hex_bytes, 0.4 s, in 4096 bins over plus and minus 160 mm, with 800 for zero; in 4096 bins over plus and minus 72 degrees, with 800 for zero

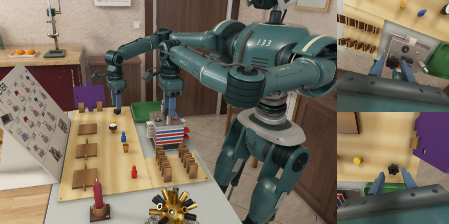R -219 474 1114, 0 100 0, -49 0 87, 46. L 12 381 855, 0 100 1, -32 -1 95, 43. Base. Camera 522, 1 41 91, 100 -2 0

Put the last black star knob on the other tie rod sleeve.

80080080080080080095580380180380680D26F9C6800800800
